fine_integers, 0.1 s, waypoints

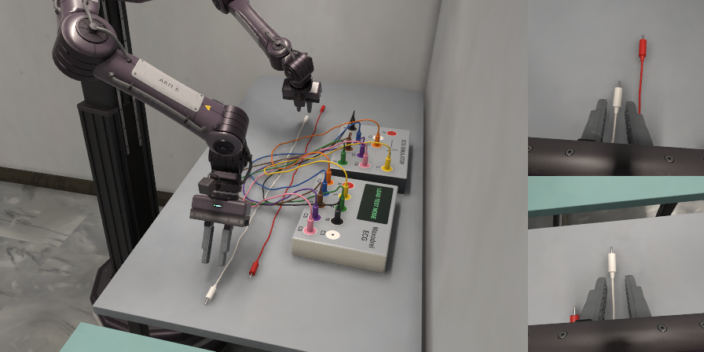R 460 -396 60, 10 -54 -83, -98 -18 0, 22. L 358 336 59, -11 55 -83, 98 19 0, 22. Base. Camera 887 -1051 751, -37 76 -54, 90 43 0
45965,-39551,5995,20746,-17236,6269,2245,35821,33642,5923,-16855,-20308,-5084,2247,0,0,0

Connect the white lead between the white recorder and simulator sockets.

46858,-41956,4133,19628,-16800,7272,2245,35794,34828,4222,-16413,-19236,-6165,2247,-23,29,1
